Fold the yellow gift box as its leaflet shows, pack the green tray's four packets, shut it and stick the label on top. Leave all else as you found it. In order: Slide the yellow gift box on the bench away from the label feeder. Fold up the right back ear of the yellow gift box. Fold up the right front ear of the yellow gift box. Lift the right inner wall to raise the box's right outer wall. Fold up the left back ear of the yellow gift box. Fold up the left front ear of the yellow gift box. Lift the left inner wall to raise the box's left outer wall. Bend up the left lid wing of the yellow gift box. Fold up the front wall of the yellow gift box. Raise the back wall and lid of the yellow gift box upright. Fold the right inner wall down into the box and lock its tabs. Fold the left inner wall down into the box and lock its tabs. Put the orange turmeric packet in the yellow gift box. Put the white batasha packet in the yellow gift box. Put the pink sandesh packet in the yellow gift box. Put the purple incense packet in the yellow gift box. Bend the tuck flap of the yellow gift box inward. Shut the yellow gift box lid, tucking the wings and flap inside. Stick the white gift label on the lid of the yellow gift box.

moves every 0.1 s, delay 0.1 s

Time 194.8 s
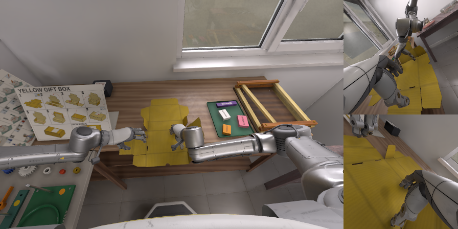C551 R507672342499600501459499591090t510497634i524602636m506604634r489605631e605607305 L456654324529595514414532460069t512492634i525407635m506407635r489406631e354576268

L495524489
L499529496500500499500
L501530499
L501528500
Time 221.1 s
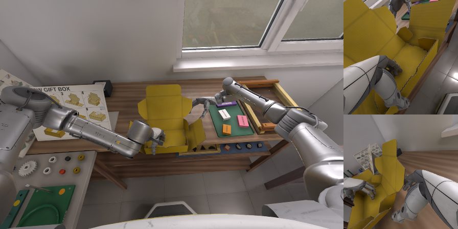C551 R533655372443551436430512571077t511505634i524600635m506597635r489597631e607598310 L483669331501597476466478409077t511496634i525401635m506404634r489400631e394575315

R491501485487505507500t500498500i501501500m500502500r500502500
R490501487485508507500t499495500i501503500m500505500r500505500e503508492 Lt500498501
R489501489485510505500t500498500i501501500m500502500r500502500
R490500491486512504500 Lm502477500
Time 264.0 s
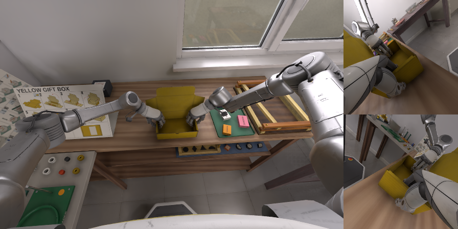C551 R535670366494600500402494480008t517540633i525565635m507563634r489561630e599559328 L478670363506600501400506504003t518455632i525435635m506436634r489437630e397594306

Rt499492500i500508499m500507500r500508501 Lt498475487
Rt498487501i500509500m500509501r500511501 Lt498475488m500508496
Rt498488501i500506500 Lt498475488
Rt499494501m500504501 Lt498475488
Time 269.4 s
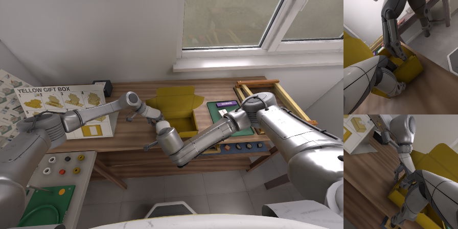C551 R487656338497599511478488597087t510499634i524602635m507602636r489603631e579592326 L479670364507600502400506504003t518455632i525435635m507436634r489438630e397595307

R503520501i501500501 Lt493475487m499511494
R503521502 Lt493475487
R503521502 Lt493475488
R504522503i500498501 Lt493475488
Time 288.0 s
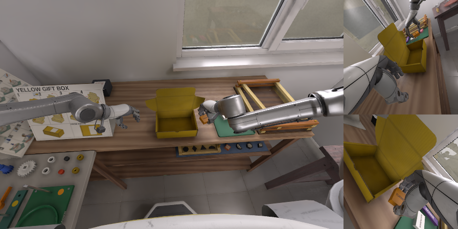C551 R544648360507600503458500591040t514521634i525578635m507578635r489577632e626558309 L450641348511599509423514437049t513482634i525417635m507417635r489416631e359563283

R451501498500509500500t499513498
R451500499501509500500t499513498m500498500e454518528
R451500499501509500500t499513498e449515527
R451501498500509500500t499513498r500497499
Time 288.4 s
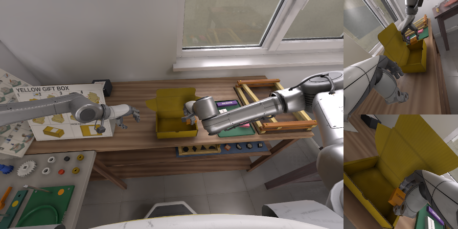C551 R522648360508600502473500596040t514521634i525578635m507578635r489577632e608568322 L450641348511599509423514437049t513482634i525417635m507417635r489416631e359563283

R451501499500509500500t499513497
R452500499501510500500t499513497e446517515
R452500498501510500500t499513497r500498500e445512513
R463500498501507500500t499513498
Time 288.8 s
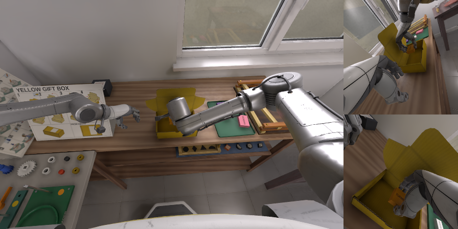C551 R501649360509600500488501599040t514521634i525578635m507578635r489577631e586575330 L450642348511599509423514437049t513482634i525417635m507417635r489416631e359563283

R483500499t499513498
Rt498513498r500497499
Rt498513497
Rt498513497
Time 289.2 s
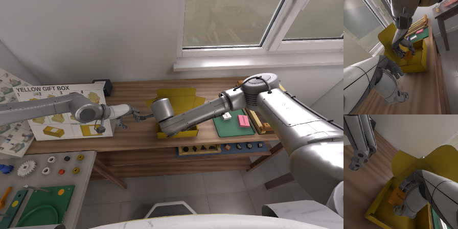C551 R491649360509600501494500600040t514521634i525578635m507578635r489577632e575577332 L450641348511599509423514437049t513482634i525417635m507417635r489416631e360563283

Rt498513497
Rt498513498m500497499r500498500
R501499499t498513498
Rt498513498
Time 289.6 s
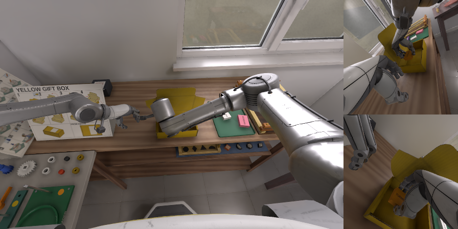C551 R491649360509600501494500600040t514521634i525578635m507578635r489577631e575577332 L450641348511599509423514437049t513482634i525417635m507417635r489416631e360563283

Rt498513498r500497499
Rt498513498i500493499
Rt498513497
R501502499t498513497m500498500r500498500
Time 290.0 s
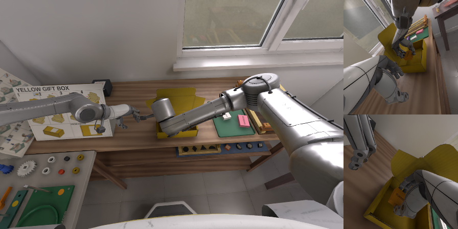C551 R491649360509600501494500600040t514521634i525578635m507578635r489577631e575577332 L450641348511599509423514437049t513482634i525417635m507417635r489416631e359563283

R501514500500497500500t498513498
R500527501500494500500t498513498
R500533503500495500500t498513498
R501532503t498513497e496517494
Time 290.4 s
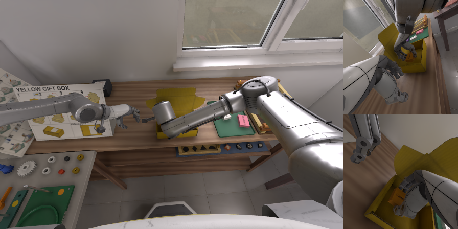C551 R491656360509600501489500599040t514521634i525578635m507578635r489578632e575581331 L450641348511599509423514437049t513482634i525417635m507417635r489416631e360563283

R501527501t498513497e495514495
R500519501t498513497e496510496
R501513500t498513498m500497499
R501509500t498510498i499494499m500498499
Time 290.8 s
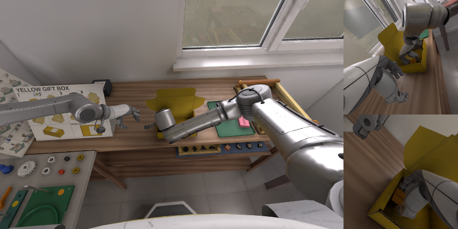C551 R491668362509600501488500599040t514522634i525578635m507578635r489578632e573587329 L450642348511599509423514437049t513482634i525417635m507417635r489416631e360563283

Rt499503500i500498500m500499500r500499500
Rt500500499i500501500m500501500r500501500
Rt500500499
Rt500500499i500502500m500502500r500502500
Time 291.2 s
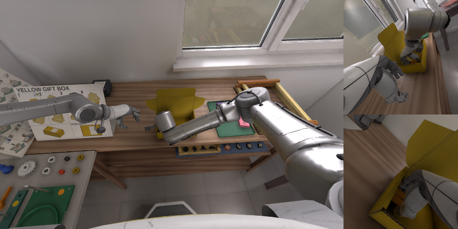C551 R490670362509600501488500599042t514520634i525578635m507578635r489578632e573589328 L450642348511599509423514437049t513482634i525417635m507417635r489416631e360563283

Rt500500501
Rt500498500i500504500m500503500r500503500
Rt500497500i500505500m500503500r500503500
Rt500498500
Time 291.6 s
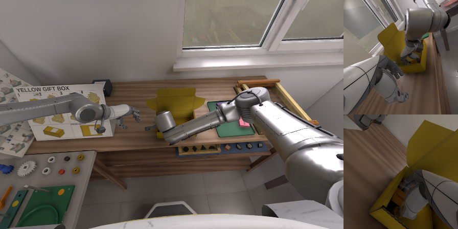C551 R490670362509600501488500599046t513519634i525580635m507581635r489580632e573589328 L450642348511599509423514437049t513482634i525417635m507417635r489416631e360563283

Rt500500501i501504500
Rt500501500
Ri501502501
hold
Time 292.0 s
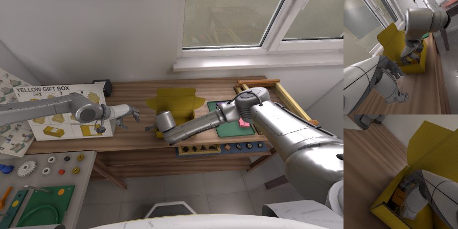C551 R490670362509600501488500599050t513517634i525584635m507583635r489582632e573589328 L450642348511599509423514437049t513482634i525417635m507417635r489416631e360563283

R501499499
R501495499
R501479496
R501461492i499500500m500501500r500502500e506479508
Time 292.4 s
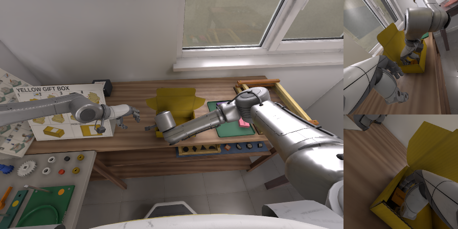C551 R491670362509600501488500599050t513518633i526585636m507583635r489582632e573588328 L450642348511599509423514437049t513482634i525417635m507417635r489416631e360563283

R502456492r500503500e506475509
R503461494i499499500e505476508
R506472496r500501500
R511482498t500500501
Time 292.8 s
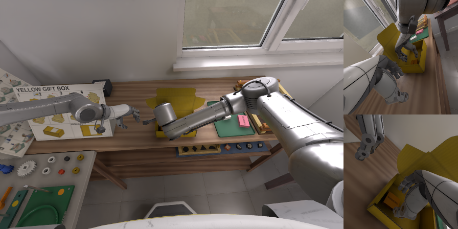C551 R491653359509600501488500599050t513518633i525585636m507584635r489585632e576579332 L450641348511599509423514437049t513482634i525417635m507417635r489416631e360563283

R517490498
R521494499500499500500
R528497500
R536498501500499500500e532491492
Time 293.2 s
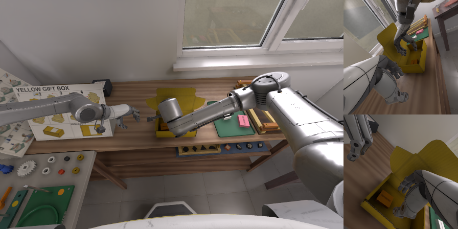C551 R497648359509600501487500599050t513518634i525584636m507584635r489585632e583575331 L450641348511599509423514437049t513482634i525417635m507417635r489416631e360563283

R544499501500498500500e539487489
R549498502
R551498502499499500500
R551498502499499500500e543486479
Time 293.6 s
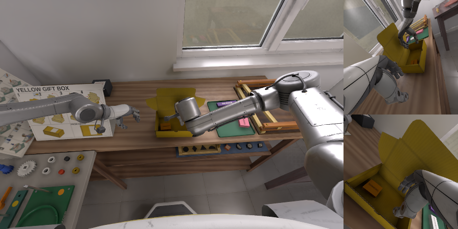C551 R518647360509600502485500599050t513518634i525584636m507584635r489585632e605569323 L450642348511599509423514437049t513482634i525417635m507417635r489416631e359563283

R551499501500498500500e541484477
R551499502t500499500i500501500m500501500r500501500e539484475
R550499504500499500500e536484474
R550500506500498500500e531486474
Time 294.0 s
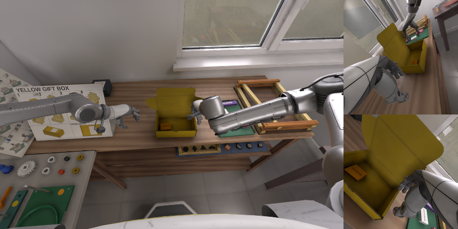C551 R537647361509600502483500598050t513518634i525584636m507584635r489585632e618564315 L450641348511599509423514437049t513482634i525417635m507417635r489416631e359563283

R549502511500498500500t500497500i500503500m500503500r500503500e527484476
R547504515500498500500t500499500i500501500m500501500r500501500
R544506521500497500500t499496500i500504500m500504500r500503500
R542508525500496500500t500499500i500501500m500501500r500501500
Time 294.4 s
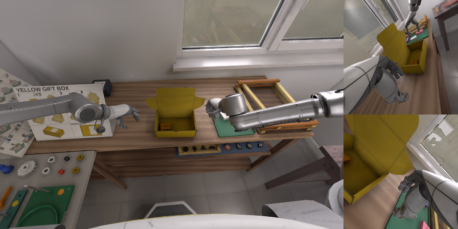C551 R558648365509600502480500598054t513516634i525586636m507586635r489587632e631557304 L450641348511599509423514437049t513482634i525417635m507417635r489416631e359563283

R540509528500496500500t499496500i500504500m500504500r500504500
R539510529501497500500t500498500i500501500m500501500r500501500
R538510530501497500500t499495500i500504500m500504500r500504500e499499501
R535509528500497500500t499493500i500507500m500507500r500507500e496499505
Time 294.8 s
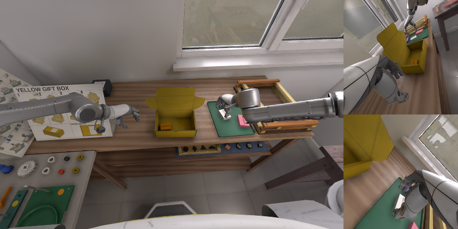C551 R576652377508600502474500596061t512513634i525589636m507590635r488590632e634556300 L450641348511599509423514437049t513482634i525417635m507417635r489416631e359563283

R521504517501498500500t499491499i500510499m500510500r500510500e496500505
R506500505t499491499i500509499m500509500r500509500e497501504
Ri500505500e499502501
hold
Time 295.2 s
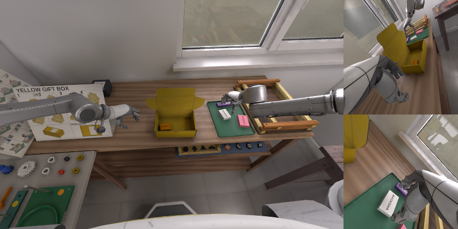C551 R586655385508600503471500596080t511503634i525599635m507599635r488600632e633555301 L450642348511599509423514437049t513482634i525417635m507417635r489416631e359563283

hold
hold
R500500499
R500508499
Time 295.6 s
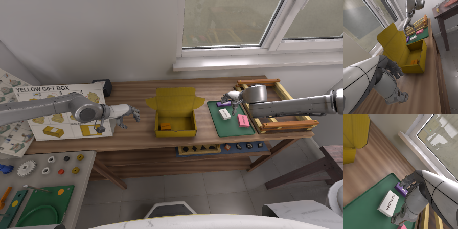C551 R586655385508600503471500596085t510500633i525601636m507602635r488602632e634555301 L450641348511599509423514437049t513482634i525417635m507417635r489416631e359563283

R499522498500501500500
R499529498
R500525499500501500500
R499517499
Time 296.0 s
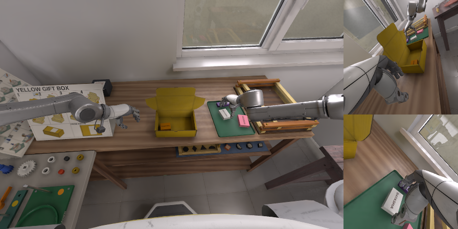C551 R586663385508600502472500596085t510500633i525601636m507602635r488602632e632562301 L450641348511599509423514437049t513482634i525417635m507417635r489416631e359563283

R499511498
R500506498
R500501499
R500499499500501500500
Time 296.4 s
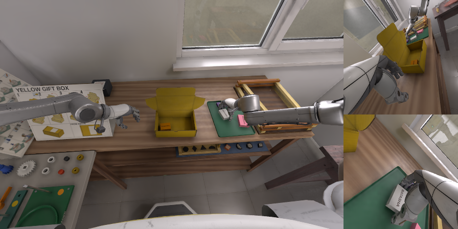C551 R586669385508600502472500596085t510500633i525601636m507602635r488602632e631567301 L450641348511599509423514437049t513482634i525417635m507417635r489416631e359563283

Rt501503500i500499500m500498500
Rt501507500i500496500m500495500r500496499
Ri500496500
Rt501506501i500496500m500495500r500496500
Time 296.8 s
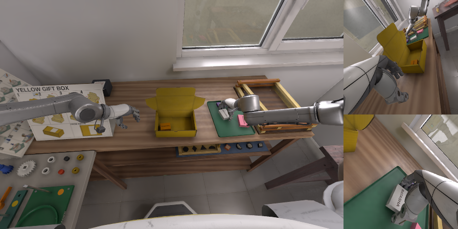C551 R586669385508600502473500596080t511503633i525600636m507599635r488601632e631567301 L450641348511599509423514437049t513482634i525417635m507417635r489416631e359563283

Rt501506501i500496500m500495500r500495500
Rt501505500i500496500m500495500r500494500
Ri500496500m500495500r500495500
Rt500497500i500496500m499500500r500495500
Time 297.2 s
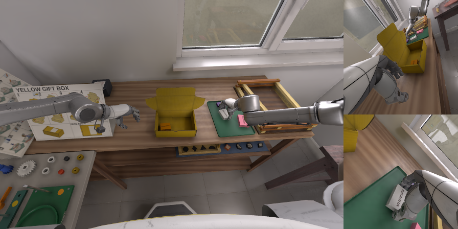C551 R586669385508600502473500596068t512510634i525595636m507594635r488594631e631567301 L450641348511599509423514437049t513482634i525417635m507417635r489416631e359563283

Rt499500500i500501500m499500500r500495500
Rt500507500i500499500m500499500r500497500
Rt501513500i500496500m500497500
Rt501515499i500493500m500496499
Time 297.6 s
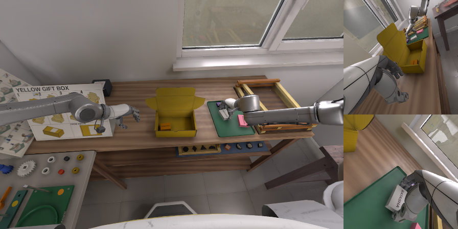C551 R586669385508600502473500596068t512508634i525593636m506593635r488591631e631567301 L450641348511599509423514437049t513482634i525417635m507417635r489416631e359563283

Rt501513499
Rt501513499i499493500m500495499
Rt500513499
Rt500513499
Rt500513499
Rt500513499
Rt500513499
Rt500513499
Rt500513499
Rt500513499m500496500
Rt500513499
Rt500513499
Rt500513499
Rt500513499
R499498499t500513499
Rt500513499
Rt500513499
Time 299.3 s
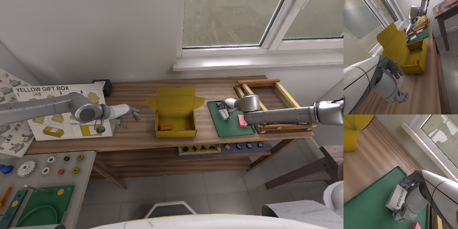C551 R585669385508600502473500596065t512511634i525592636m506592635r488591631e631567301 L450641348511599509423514437049t513482634i525417635m507417635r489416631e359563283

Rt500513499
Rt499513499
R500496499t499513499
R500492499t499513499
R500481499t499513499
R499467498t499513499e503473502
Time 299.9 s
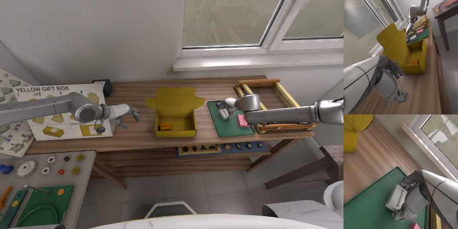C551 R586667385508600502473500596065t512511634i525592636m506592635r488591631e632566301 L450641348511599509423514437049t513482634i525417635m507417635r489416631e359563283

R495462494500496500500t499513499e504467501
R488465488500490500500t499513499
R482475484500485500500t499513499i500494500
R480485482500483500500t499513499
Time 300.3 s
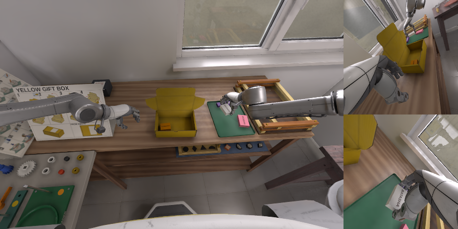C551 R583653383508600503466500594065t512511634i525592636m506592635r488591631e634554300 L450641348511599509423514437049t513482634i525417635m507417635r489416631e359563283

R479492480500482500500t499513499
R479495479499482500500t499513499
R478496480499482500500t499513499
R477497480499482500500t499513499
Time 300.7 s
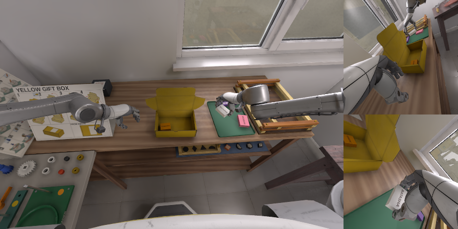C551 R574649375507600505443500582065t512511634i525592636m506592635r488591631e635549299 L450641348511599509423514437049t513482634i525417635m507417635r489416631e359563283

R476497481500482500500t499513499
R475497481500482501500t499513499
R474497482499482501500t499513499
R472497483499482500500t499513499
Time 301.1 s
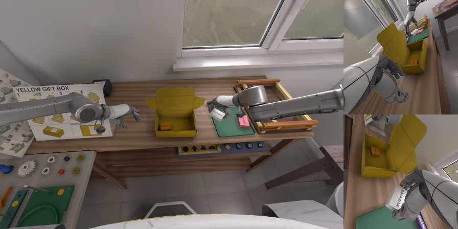C551 R564648367506600507423500563065t512511634i525592636m506592635r488591631e633545301 L450641348511599509423514437049t513482634i525417635m507417635r489416631e359563283

R470498484500482500500t499513499
R467498485500482500500t499513499
R464499486500482500500t499513499
R461500488500482500500t499513499
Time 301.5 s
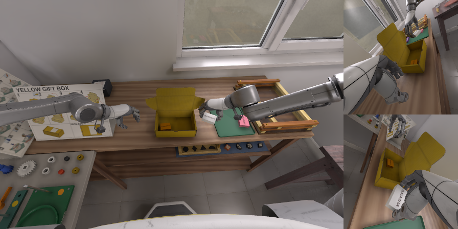C551 R550648360504600508408500540065t512511634i525592636m506592635r488591631e627541309 L450641348511599509423514437049t513482634i525417635m507417635r489416631e359563283

R458501490499482500500t499513499
R455501492499482500500t498513499
R453501492500482500500t498513499
R452501492500482500500t498513499
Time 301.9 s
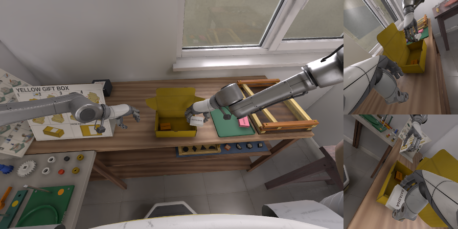C551 R532648356501600508401500513065t512511634i525592636m506592635r488591631e612538321 L450641348511599509423514437049t513482634i525417635m507417635r489416631e359563283

R463500493500487501500t498513499
R483499496500494501500t498513499
R498499498t498513499
Rt498513499r501497500
